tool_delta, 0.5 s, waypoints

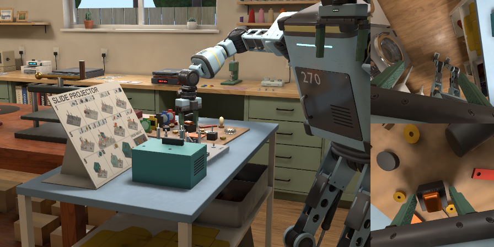R 15 447 1967, 0 100 -1, 76 0 65, 67. L 382 83 1167, 0 100 0, -56 0 83, 110. Base. Camera 1282, 0 22 98, 100 0 0

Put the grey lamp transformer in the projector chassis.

R500500499500500500473 L500500500
